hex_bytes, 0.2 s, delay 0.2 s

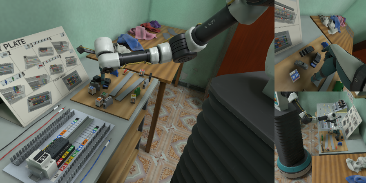R -112 467 769, 0 100 0, 5 0 100, 72, tips 15 -12 123, 15 105 124, 6 43 74, -10 41 66, -22 39 59. Base. Camera 1322, 6 57 82, 99 -11 0

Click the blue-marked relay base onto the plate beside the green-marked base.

7FA8318217FF80681C3FF800800800800800800800800800800800800800800800800800800
